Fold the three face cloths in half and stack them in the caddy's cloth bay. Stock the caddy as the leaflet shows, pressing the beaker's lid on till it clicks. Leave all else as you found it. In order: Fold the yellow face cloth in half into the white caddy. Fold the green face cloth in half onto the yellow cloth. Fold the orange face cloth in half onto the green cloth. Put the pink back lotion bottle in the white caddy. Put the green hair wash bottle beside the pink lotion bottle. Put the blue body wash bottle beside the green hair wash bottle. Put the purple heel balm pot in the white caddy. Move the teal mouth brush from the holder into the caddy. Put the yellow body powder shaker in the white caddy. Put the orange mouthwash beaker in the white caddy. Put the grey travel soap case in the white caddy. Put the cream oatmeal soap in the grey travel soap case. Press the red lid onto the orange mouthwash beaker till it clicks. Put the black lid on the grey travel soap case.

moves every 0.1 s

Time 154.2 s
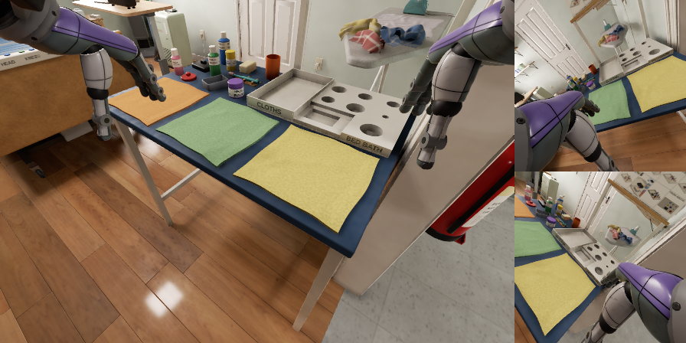C544 R555540309500600500533500594096t515488623i521606624m504606625r487607622e610509248 L458545329500600500467500405096t515512623i521394624m504394625r488393622e391537282 E519545

hold
B502502499
B506506495
B511511489
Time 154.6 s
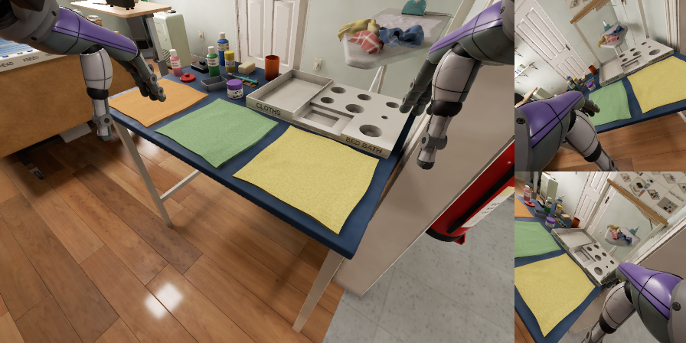C544 R555540310500600500533500594096t515488623i521606624m504606625r487607622e610510249 L458545330500600500467500406096t515512623i521394624m504394625r488393622e391537282 E519545

B517517483
B523522479
B528526475
B531530471
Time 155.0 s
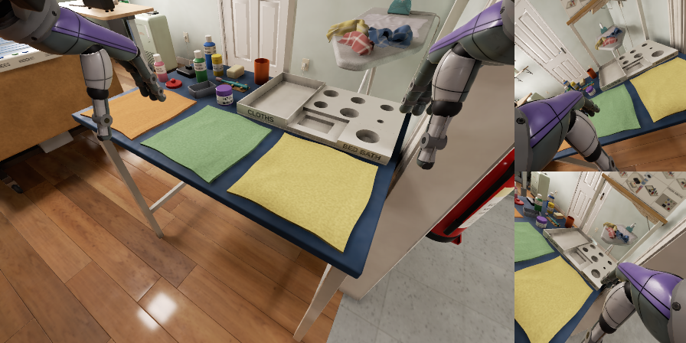C545 R549539311500600500533500595096t515488623i521606624m504606625r487607622e606509250 L453544331500600500468500405096t515512623i521394624m504394625r488393622e386536280 E519545

B535534468
B537535466
B539536465
B539536465
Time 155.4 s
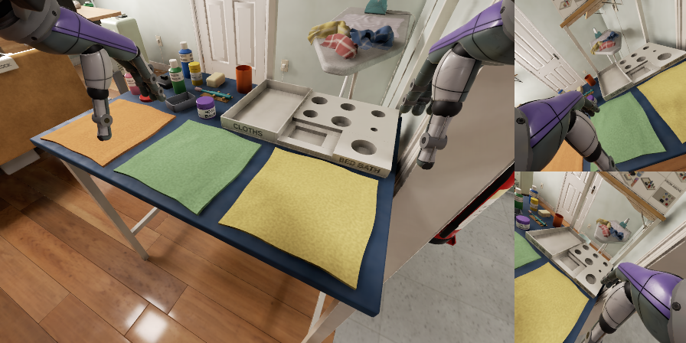C545 R555543311500600500534500594096t515488623i521606624m504606625r487607622e610512248 L459548331500600500466500406096t515512623i521394624m504394625r488393622e392540281 E519545

B538536465
B536534466
B533532469
B531529472
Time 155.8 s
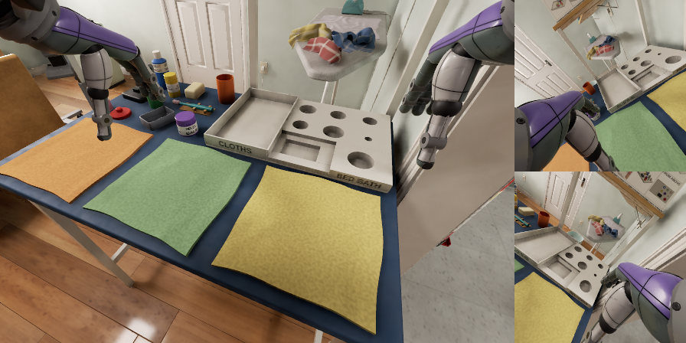C544 R549538310500600500533500594096t515488623i521606624m504606625r487607622e605507247 L453542329500600500467500406096t515512623i521394624m504394625r488393622e386534280 E519545

B526524477
B521520481
B515515486
B509509491
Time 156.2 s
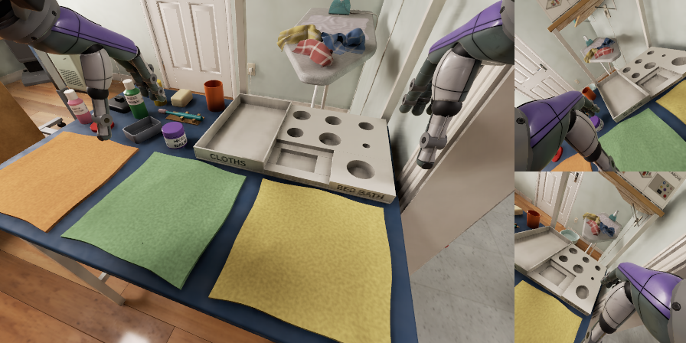C545 R549540310500600500533500595096t515488623i521606624m504606625r487607622e605509248 L452544329500600500468500405096t515512623i521394624m504394625r488393622e386536281 E519545

hold
hold
hold
hold
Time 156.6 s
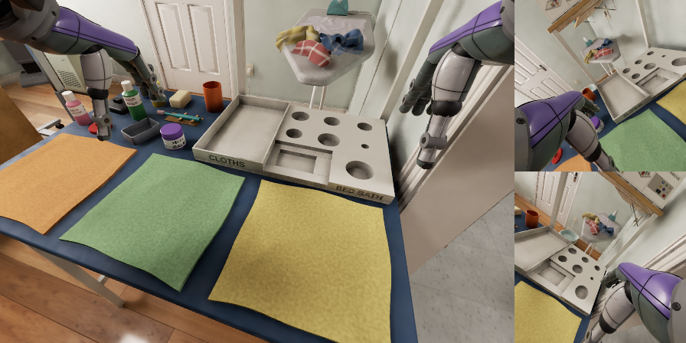C545 R549540310500600500532500595096t515488623i521606624m504606625r487607622e604509249 L452544328500600500468500405096t515512623i521394624m504394625r488393622e385536281 E519545

hold
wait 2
E499497
E495480
E487451
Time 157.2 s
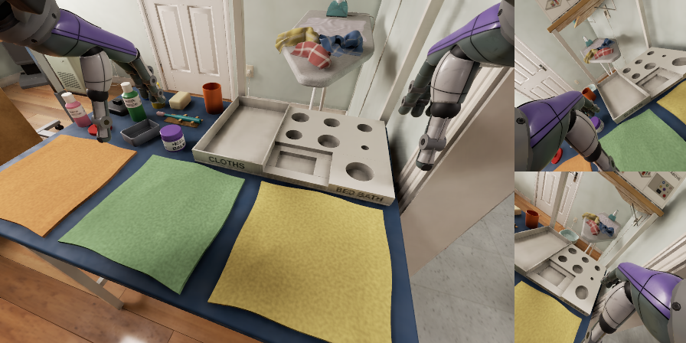C544 R549540310500600500532500595096t515488623i521606624m504606625r487607622e605509249 L452544328500600500468500405096t515512623i521394624m504394625r488393622e385536281 E518544

E478416
E470386
E466367
E465363
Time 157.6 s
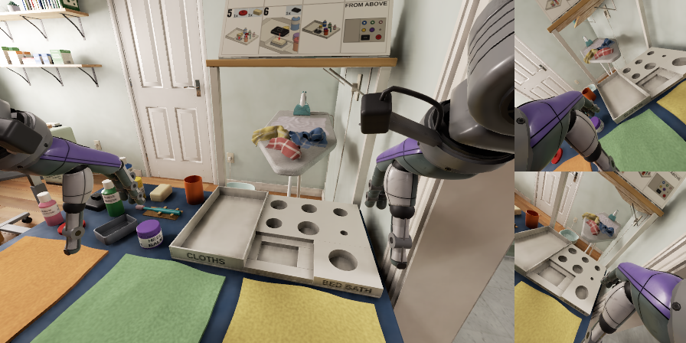C524 R543546311500600500523500597096t515488623i521606624m504606625r487607622e604516255 L445551320500600500477500403096t515512623i521394624m504394625r488393622e383543267 E512520

E468375
E474402
E484440
hold
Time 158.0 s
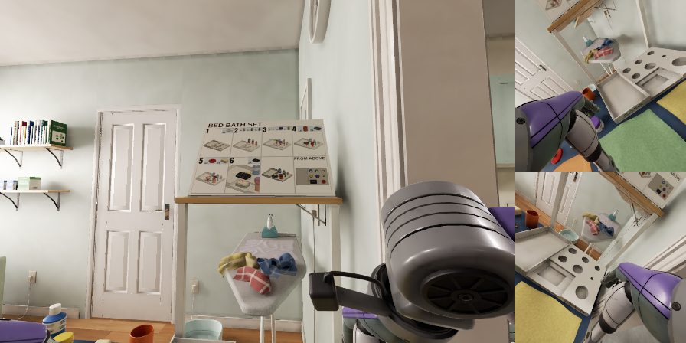C496 R531556317500600500510500600096t515488623i521606624m504606625r487607622e600525271 L433561313500600500491500400096t515512623i521394624m504394625r488393622e379553251 E506494

hold
hold
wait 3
E500502
E501516
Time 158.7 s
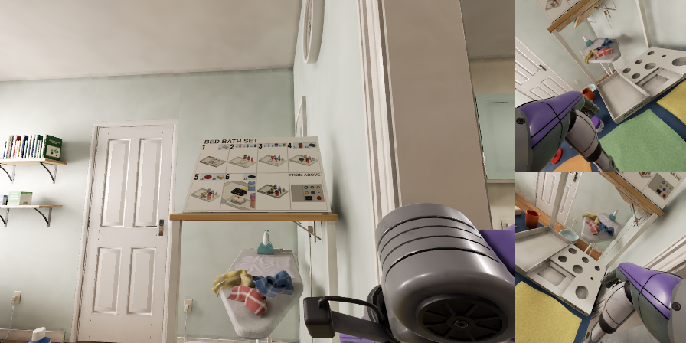C492 R530557318500600500508500600096t515488623i521606624m504606625r487607622e599527273 L431562312500600500492500400096t515512623i521394624m504394625r488393622e378554250 E505492

E502543
E504578
E505611
E506635
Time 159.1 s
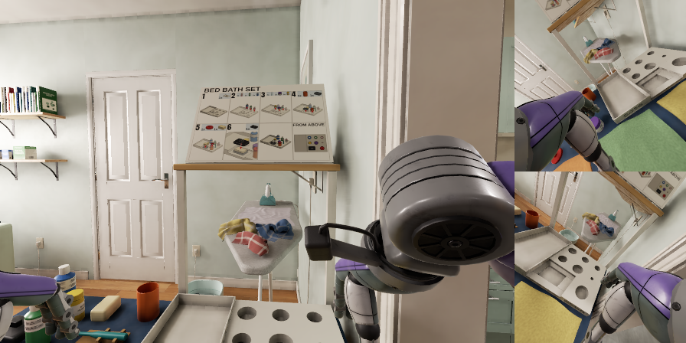C503 R531558317500600500509500600096t515488623i521606624m504606625r487607622e600527271 L433562312500600500491500400096t515512623i521394624m504394625r488393622e379554250 E506507

E507648
E507647
E507633
E505607
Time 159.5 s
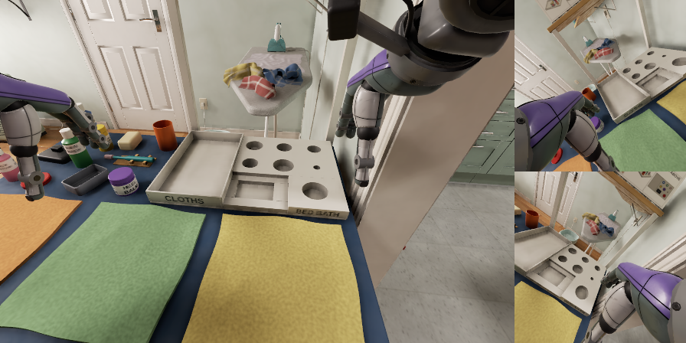C538 R533543316500600500512500599096t515488623i521606624m504606625r487607622e600512268 L434547314500600500489500401096t515512623i521394624m504394625r488393622e379539254 E507542

E503572
hold
hold
hold
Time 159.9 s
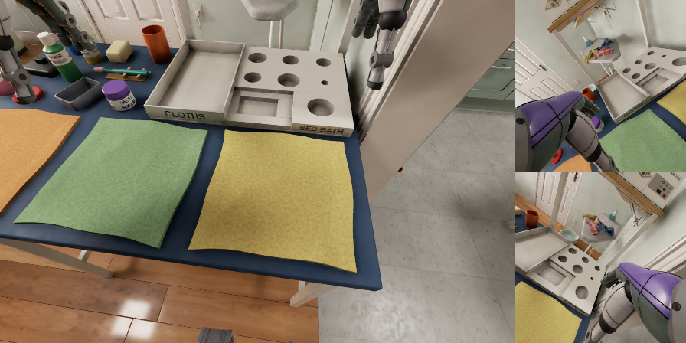C555 R531536315500600500515500599096t515488623i521606624m504606625r487607622e597506266 L432541316500600500486500401096t515512623i521394624m504394625r488393622e375533258 E508556

hold
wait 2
R499501499500499500500 L502501500500501500500m500501500r500501500
R496505494500493500500t500506501i500494501m500494500r500494500 L511504500500507500500t500494501i500506501m500506500r500506500
R493509488500487500500t500511501i500489501m500488500r500488500 L522509501500513500500t500489501i500511501m500512500r500512500
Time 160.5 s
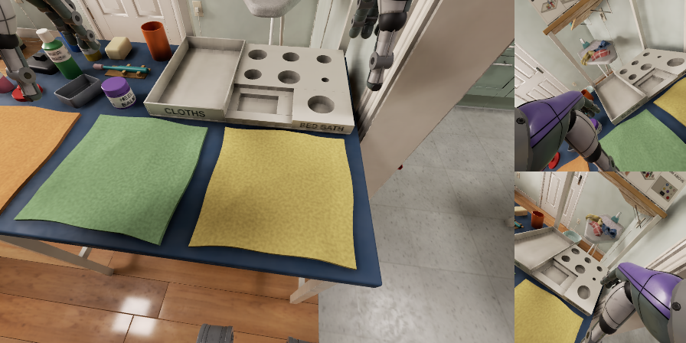C556 R530537314500600500508500600095t515492624i521601625m504603625r488603622e597506266 L435542317500600500479500402096t515509624i521399625m504398625r488397622e376533259 E508556

R492512484500483500500t500511501i500488501m500488500r500488500 L528511502500516500500t500488501i500512501m500512500r500512500
R492512484500483500500t500512500i500488500m500488500r500488500 L529511502500517500500t500487500i500512500m500512500r500512500
R491512484500483500500t500512500i500489500m500488500r500488500 L529511501500517500500t500488500i500511500m500512500r500512500
R491512485500483500500t500512500i500489500m500488500r500488500 L529511501500517500500t500488500i500511500m500512500r500512500
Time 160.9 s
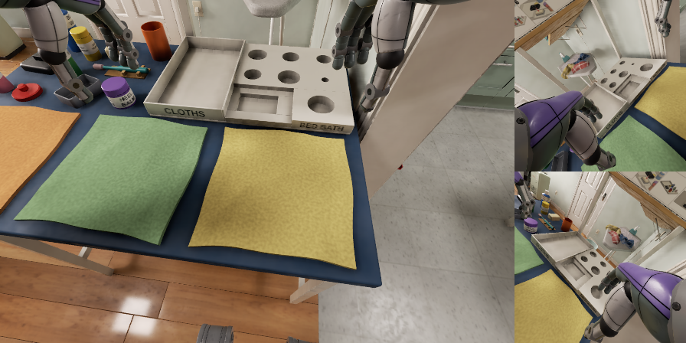C556 R526542307500600501484500599064t515507624i521586626m504586625r488586622e601510263 L447546317500600500457500410064t515492624i521414626m504414625r488414622e380539266 E508556

R491513485499483500500t500506500i500498500m500498500r500494500 L529510501500517500500t500494500i500502500m500502500r500506500
R492512485499483501500t501516499i500492500m500496500r500496500 L528510502500517499500t501484499i500508500m500504500r500503500
R491512484500483501500t500502500i500498500e507508494 L528511501500516499500t500498500i500502500r500501500
R491512484500483500500t500508499i500494499m500495499r500499500e506507494 L528511501500516500500t500492499i500507499m500506499
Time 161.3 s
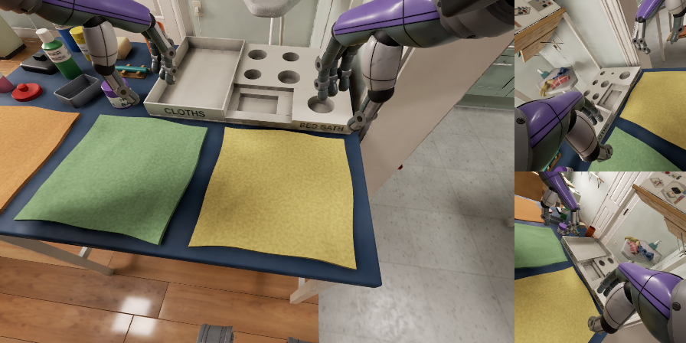C556 R522547301500600500460500592048t515517624i521579626m504581625r488581622e604514261 L459551318500600500436500423047t516482624i521421626m504419625r488418622e387545274 E508556

R491512485500483500500t499495500i500501500m500499500e504506495 L528511501500517500500t499506500i500499500m500501500
R491512485500483500500e505510496 L528511502500517500500
R491512485500484501500e505511496 L528511502500516500500
R491512484499483501500e504509496 L529511501500517499500
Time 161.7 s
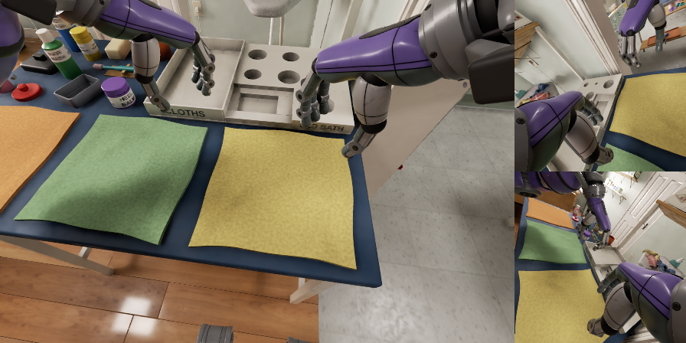C556 R518552295500600501439499579051t515514624i521580626m504581625r488581622e606518259 L471555318499600500420499441052t515486624i521420626m504420625r488419622e394549280 E508556

R492512484499483500500 L528511501500517499500
R491511484500483500500 L528511501500516500500
R491512484500483500500 L528511501500517500500
R491512485500483500500 L528511501500517500500
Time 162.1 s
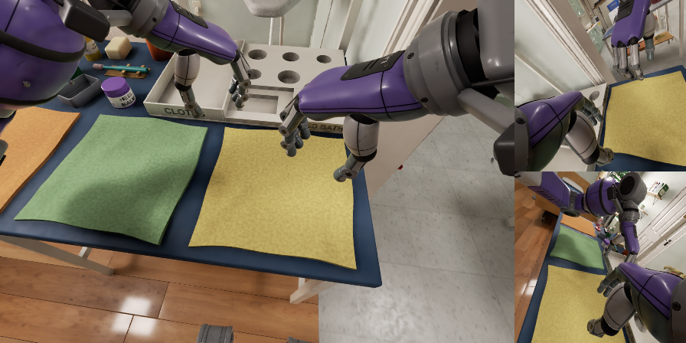C556 R515557288500600500422500562052t515514624i521580626m504581625r488581622e606521258 L483560318500600499407499462052t515487624i521420626m504420625r488419622e403554286 E508556

R491514486500483500500 L528512502501516500500
R490516486500483500500 L529514501501516499500
R489520488499484500500 L529517500500516499500
R488524490499484501500 L528521500500516500500
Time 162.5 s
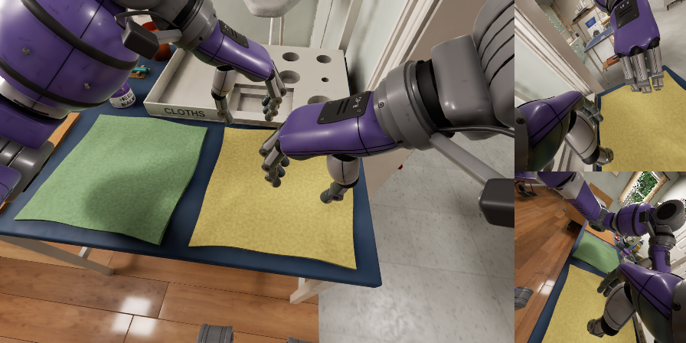C556 R510565283500600500409500541052t515514624i521580626m504581625r488581622e605526260 L495566319500600500401500485052t515487624i521420626m504420625r488419622e413557291 E508556

R487527492500484501500 L528523500500516500500
R487529492500484500500 L528525499500516500500
R486530492500484500500e490515510 L528526499500516500500
R487528493500485500500 L526525499500515500500
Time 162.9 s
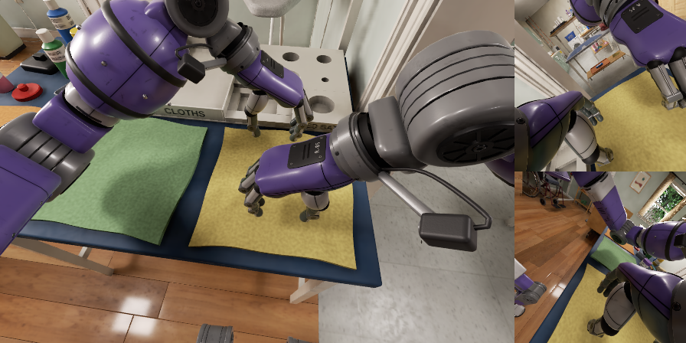C556 R505577279500600500402500519052t515514624i521580626m504581625r488581622e602534264 L506577318499600500400499508052t515487624i521420626m504420625r488419622e424561293 E508556

R492517496500491500500 L517515499501509499500
R497507498500497500500 L506505499501503499500
hold
L500500500500500500500
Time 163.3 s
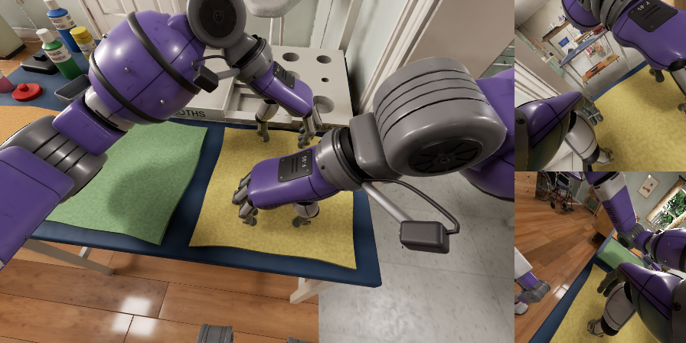C556 R503580279500600500401500514052t515514624i521580626m504581625r488581622e600536265 L509580318500600500401500514052t515487624i521420626m504420625r488419622e427563294 E508556

hold
L500501500
R500503500 L500504500
R500507500 L500508500
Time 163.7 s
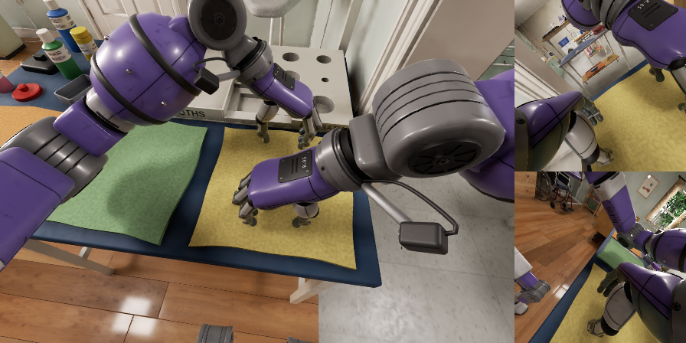C556 R503581279500600500401500514052t515514624i521580626m504581625r488581622e600536265 L509581318500600500401500514052t515487624i521420626m504420625r488419622e427563294 E508556

R500509500 L500510501
R500509500 L500510501
R500507500 L500507500
R500504500 L500505500
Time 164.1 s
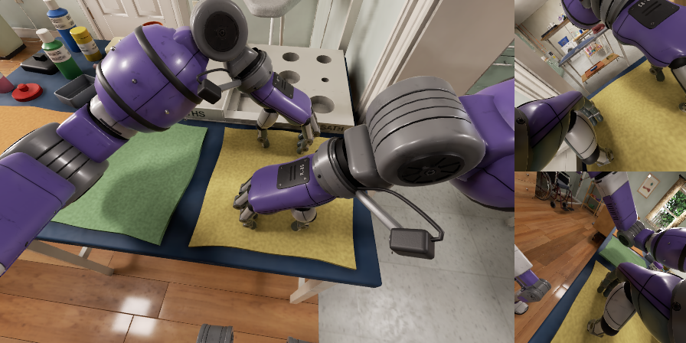C556 R503584279500600500401500514052t515514624i521580626m504581625r488581622e600539265 L509584318500600500401500514052t515487624i521420626m504420625r488419622e427565292 E508556

R500502500 L500503500
R500503500 L500504500
R500503500 L500504500
R500503500 L499504500
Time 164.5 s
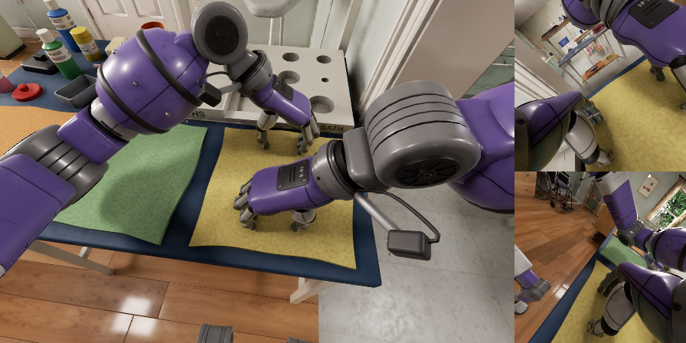C556 R503585279500600500401500514052t515514624i521580626m504581625r488581622e600539265 L510585318500600500401500514052t515487624i521420626m504420625r488419622e427566292 E508556

R500503500 L499503500499500501500
R500503500t501500500
hold
Lt501500501
L500504500
hold
Rt501500501i500501500
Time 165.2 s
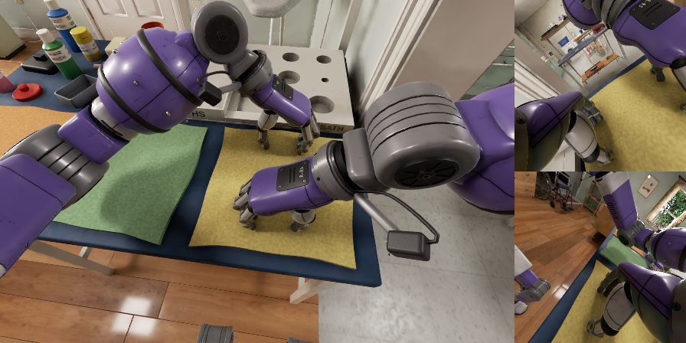C556 R503585279500600500401500514051t515513624i521580626m504580625r488581622e600539265 L510585318500600500401500514052t515487625i521420626m504420625r488419622e427565292 E508556

Li500499499
Ri500502499 Lt501500500
hold
Rt501503500i500498500m500497500r500497500 Lt501498499i500503500m500502500r500503500
Rt500504499i500495500m500495500r500495500 L499503500t500495500i500505501m500505501r500505500
Rt500505499r500495500 Lm500505500r500505500
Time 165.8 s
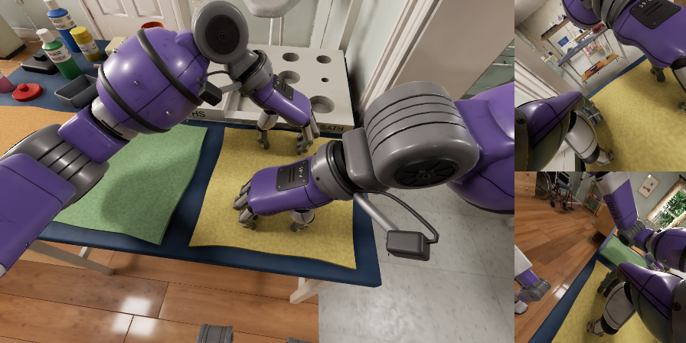C556 R503585279500600500401500514050t515514624i521578625m504580625r488577622e600539265 L510585318500600500401500514050t515486625i521421625m504420626r488422622e427565292 E508556

Rt500505500i500495500m500495500r500495500 Li500505500r500505500
Rt500505500i500496500m500499500r500495500 Lt500495500i500505500m500501500r500505500
Ri500496500r500495500 Li500505500r500505500
Rt500505500i500496500r500495500 Li500505500r500505500
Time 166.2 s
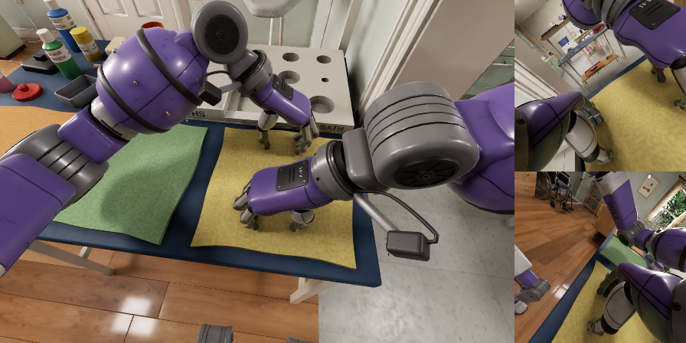C556 R503585279500600500401500514047t515515625i521575625m504580625r488571622e600539265 L510585318500600500401500514048t514485625i521424626m504421625r488428622e427565292 E508556

Rt500506500i500496500r500495500 Lt501494500i500506500r500505500
Ri500496500r500495500 Li500506500r500505500
Rt501501500i500495500r500495500 Li500507500r500505500
Rr500495500 Lt501490498i500507498m500504499r500498500
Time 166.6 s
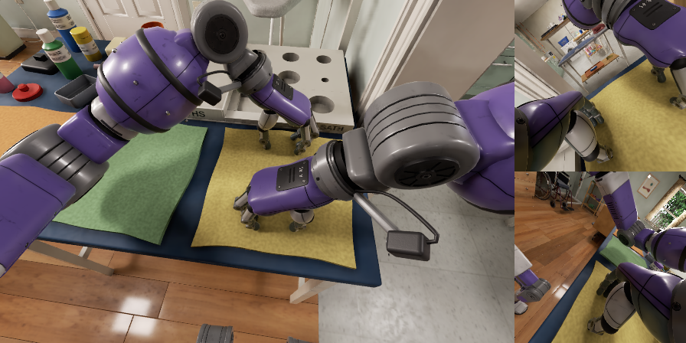C556 R503585279500600500401500514047t515515625i521574626m504579625r488565622e600539265 L509585318500600500401500514046t515484625i521425626m504421626r488434622e427565292 E508556

Ri500494500r500495500 Lt502477494i500515496m500508498r500497500
Ri500494500r500495500 Lt503465489i500522494m500512497
Rt500503499i500498499r500501500 Lt503468489i500520495m500510498r500501500
Rt501516497i500491497m500496499r500509500 Li499514496m500510498r500503500
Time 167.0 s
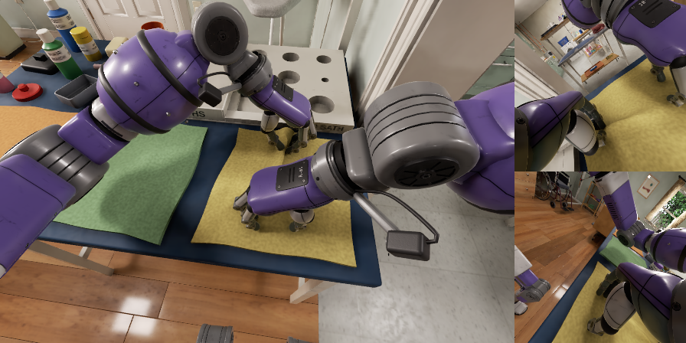C556 R503585279500600500401500514046t515515624i521574626m504579625r488562622e600539265 L509585318500600500401500514007t517457619i521441623m504430623r488432622e427566292 E508556

Rt502530493i500483495m500492498 Lt502486494i499512496m500509498r500505500
R501502500t504537489i499479495m500489498 L500503500t502485494i499514496m500509499r500505500
Rt503528490i499483495m500490498r500499500 Lt502483493i500515495m501508499r500505500
R501502500t502517494i500486497m500491499r500495500 Li499515495m501508499r500504500
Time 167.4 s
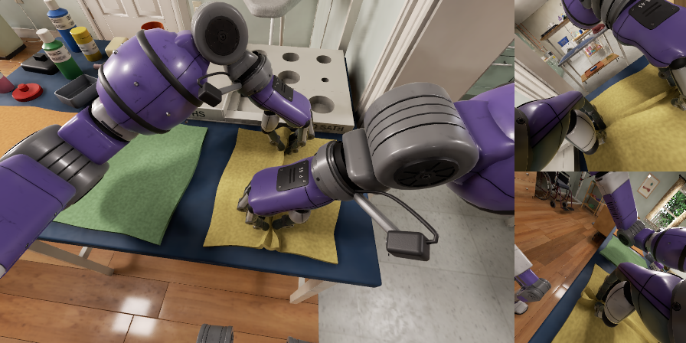C556 R503585279500600500401500514006t516543619i520560623m504568623r488568622e600539265 L509585318500600500401500514003t517457620i521441624m504437623r488438622e427566292 E508556

R500503500t502515494i500486496m500493499r500493500 Lt502481491i499517494m500508498r500504500
Rt502516493i500484495m500493499r500494500 L500504500t502481491m500506499r500504500
Rt502518492i499483494m500494499r500494500 L500504501t502480491i499519493m500505499
R501503500i499483494m500494499 Lt502479490m500505499r500503500
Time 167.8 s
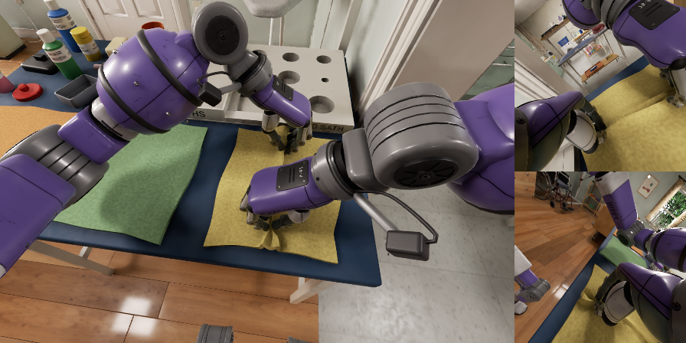C556 R503585279500600500401500514002t516543620i520559624m504562623r488561622e600540265 L509585318500600499401500514000t516457620i520442625m504442623r488443622e427566292 E508556

R501503500t502519491i499482494r500496500 L500503501t503478489i500520492
Rt503520490i500481493m501494498r500496500 Li501521492m500505498r500503500
R501503500t503521490i500480493 Lt503477489m501505498
R501503500m500494498r500498500 L500503500500500500500m501505498r500502500
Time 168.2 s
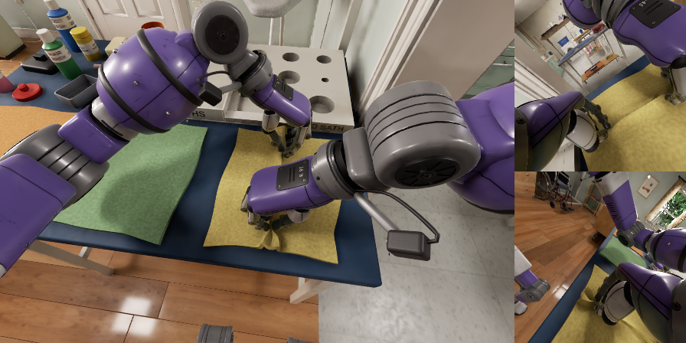C556 R503585279500600500401500514001t516542621i520558625m505560623r488557622e600539265 L509585318500600500401500514000t519456621i530445625m504444623r488446622e427565292 E508556

Rt502522489i499480492r500498500 Lt500476488m500505498r500502500
R501503500t503523489i500479492m500494499 Lt500475488m500506498r500502500
Rt503524488r500498500
Ri496479491m501494498r500498500 Li490518492r500502500
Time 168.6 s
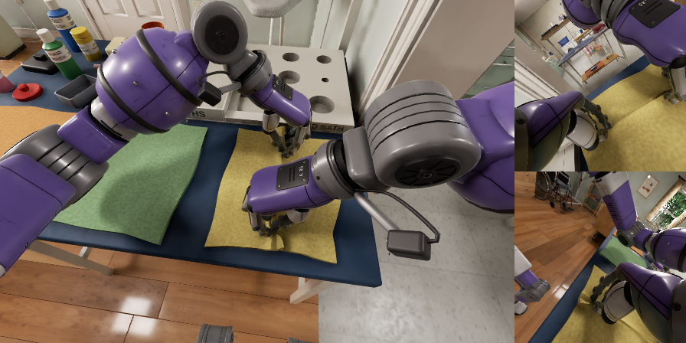C556 R503584279500600500401500514000t518544621i529553625m504558623r487555622e600539265 L509585318500600500401500514000t519456621i530445625m504444623r488448622e427565292 E508556

R501503500t501524488i491483492m500493497r500497499 Lt500475487i490519492m500507497
Rt502524488
R501503500i492483492 Li492521491
Ri491484493m501492497r500497500 Lt504475487i498524490r500501500
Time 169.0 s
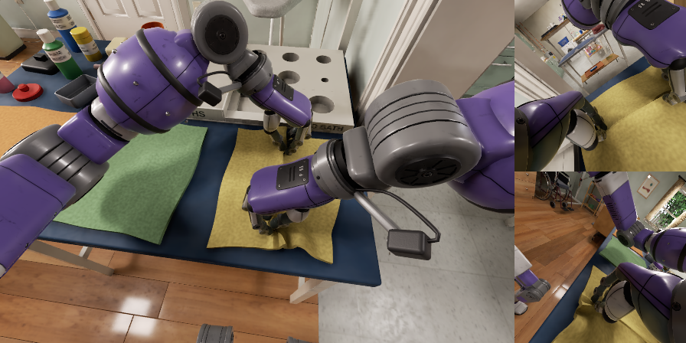C556 R503584279500600500401500514000t514546620i523554625m503558624r487554622e600539265 L510585318500600500401500514000t516455621i523443626m504445624r488449622e427566293 E508556

R501503500t504523488i493482492 L499503502
Rt507522489i499479491 L499503502
R501503501t507523488 Lt503474486i497524489m501508497r500501500
R501503500m501491497r501497499
hold
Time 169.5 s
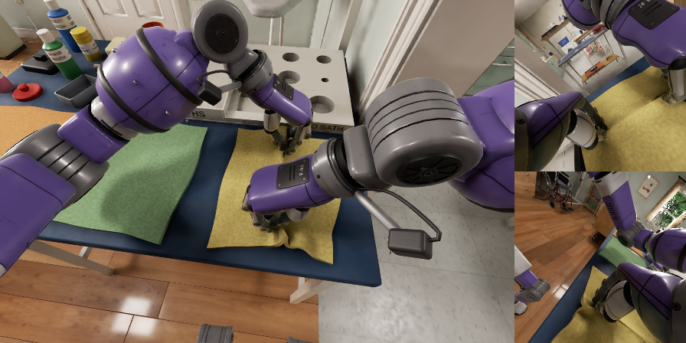C556 R503584279500600501401500514000t513546621i523553625m504558624r487553623e600539265 L510585318500600499401500514000t516455622i522444626m504445624r488450622e427565293 E508556

hold
Rt506524488m500490496 L499503502
R501503500
Ri496480490
Rt506524487r500497499
Rt506525487
Ri497479491m501489496
hold
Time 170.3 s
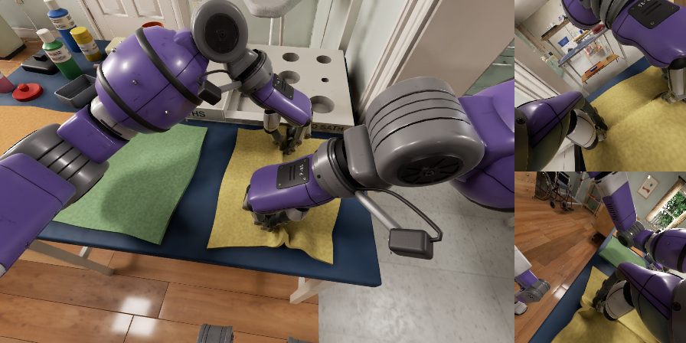C556 R503584279500600501401500514000t512547621i522552626m503558625r487552622e600539265 L510584318500600499401500514000t516455622i522444626m504445624r488450622e427565293 E508556

R501501500t507525486i497479490r500497499 L499501502
R502499500i497481490m501488494r500496499 L499497502
R502497500t507520489 L499495502
R501495500t506517490i498489494m501491496 L500494501i498524489
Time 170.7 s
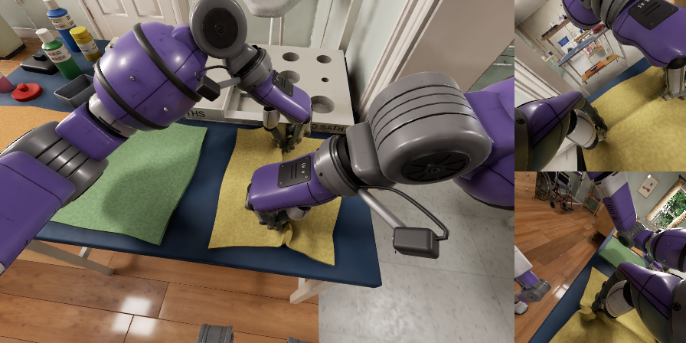C556 R503583279500600500401500514000t512554619i521542622m503555624r487548621e600538265 L509583318500600499401500514000t516455622i521444626m504445624r488450622e427565293 E508556

R500493500 L500491501501500500500r500501500
R500493500t506518490 L500492501i498524489
Lm500509496
L500499500
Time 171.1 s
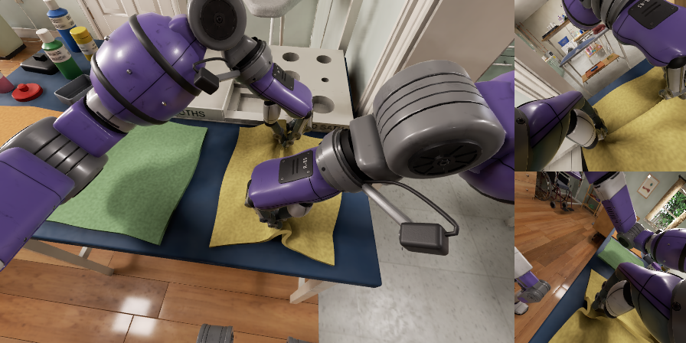C556 R503580279500600500401500514000t513553619i521543622m504555625r487548621e600537265 L509581319500600500401500514000t516453621i521448625m503444624r488451622e427563294 E508556

hold
R500500500t506518489
Lt504475486
hold
R500499500 L500499500
R500496500 L500496500
R500494500 L500494500
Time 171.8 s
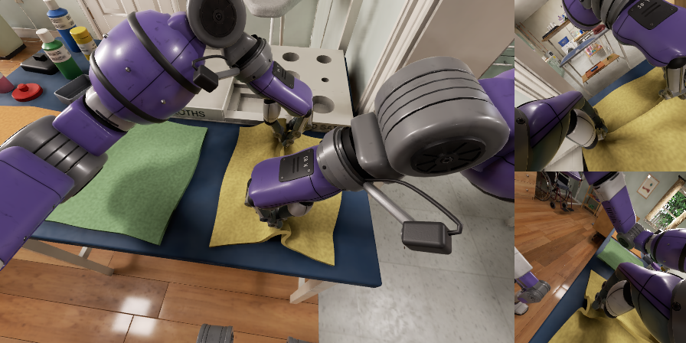C556 R503579279500600500401500514000t513554619i521543622m504556625r487548621e600537265 L509579319500600500401500514000t515453621i521448625m503444624r488451622e427563294 E508556

R500493500 L500493500
R500493500 L500493499
R500493500 L500492499
R500493500 L500492499
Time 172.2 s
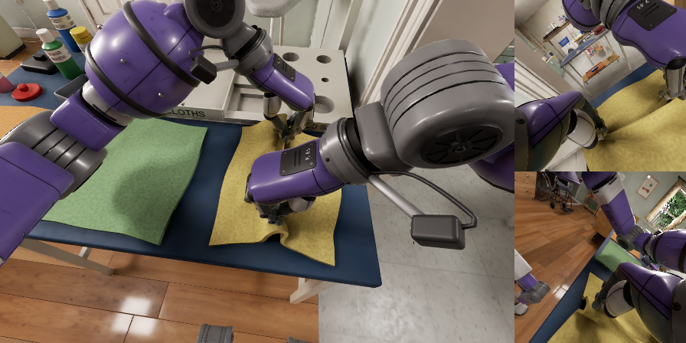C556 R503576279500600500401500514000t513554619i521543622m504556625r487548621e600535265 L509576318500600500401500514000t515453621i521448625m503444624r488451622e428562295 E508556

R500493500 L500492500
R500494500t505516490i499490495m501492496r500503500 L500494500
Rt503509495i500494498m501494498
R500499500t502501499i501499500m500497499
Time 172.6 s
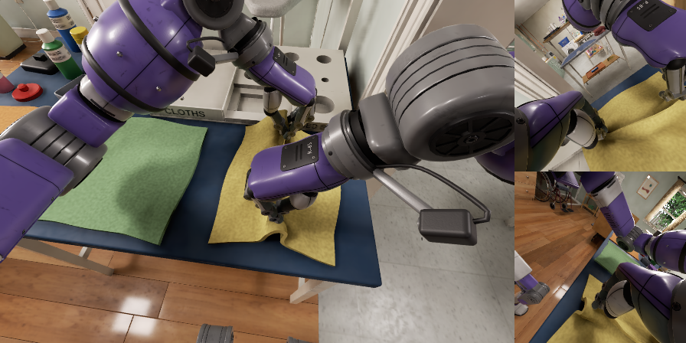C556 R503575279500600500401500514000t513553619i523544623m504556625r487550621e600534266 L509574318500600500401500514000t515453621i521448625m503444624r488451622e428561295 E508556

Rt501494502i502503502m500499500
Rt499492503i499505502
Rt500491503i501507503m500502501r500502501
Rt500481504i501515504m500510501r500513502
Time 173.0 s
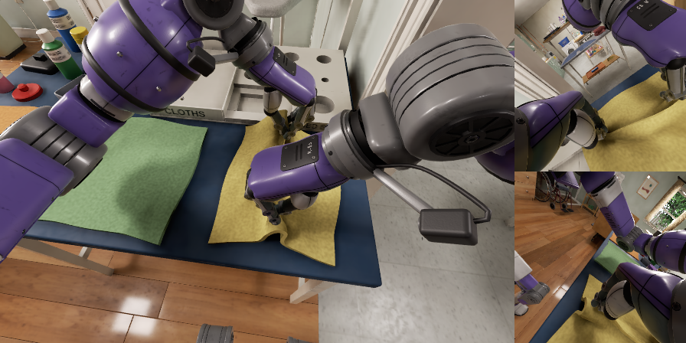C556 R503574279500600500401500514000t512549620i523547625m503556626r487552622e600534266 L509574318500600500401500514000t515453621i521448625m503444624r488451622e428561295 E508556

Rt500470504i503526504m499520502r500524501
Rt500468502i502531502m500521500r500527500
Rt500479500i501518499m501516499r500517499
Rt501490500i499512498r500508499
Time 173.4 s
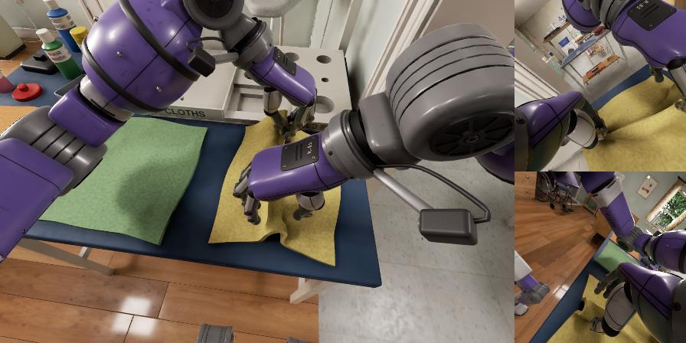C556 R503574279500600500401500514047t512515624i525576628m504579626r487579622e600534266 L509574318500600500401500514000t515453621i521448625m503444624r488451622e428561295 E508556

Ri497505498
hold
Rt501500500i498501499
Rt501500500m500499500
Rt501500500
Rt501500501i499500499
hold
R500501501
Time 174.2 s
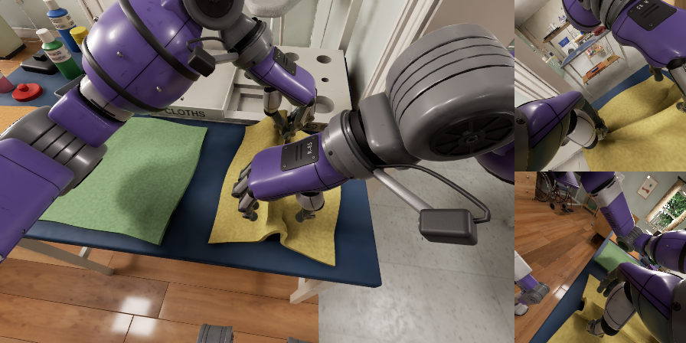C556 R503574279500600500401500514052t514513624i521580625m504580625r487581622e600534266 L509574318500600500401500514000t515453621i521448625m503444624r488451622e428561295 E508556

R500502502t501500500
R499502502
R499501502
R500501502
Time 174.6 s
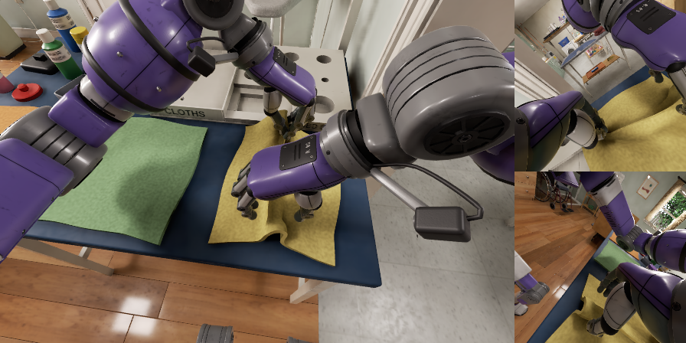C556 R503575279500600500401500514052t515513625i521580625m504580625r487581622e600534266 L509574318500600500401500514000t515453621i521448625m503444624r488451622e428561295 E508556

R500503501
R500506501
R500509501
R500509501
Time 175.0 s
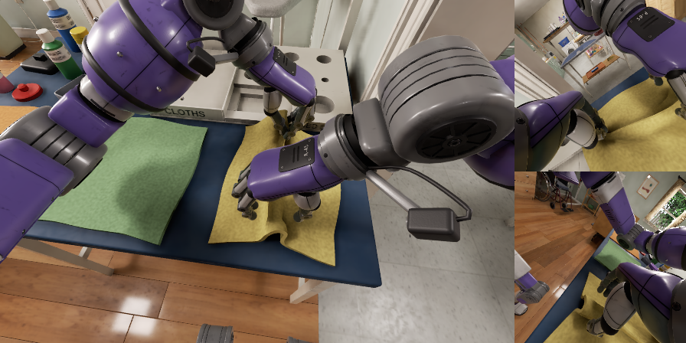C556 R503577280500600500401500514052t515513625i521580625m504580625r487581622e600536266 L509574318500600500401500514000t515453621i521448625m503444624r488451622e428561295 E508556

R500509500
R500509501500499500500
R501509501
R501509500
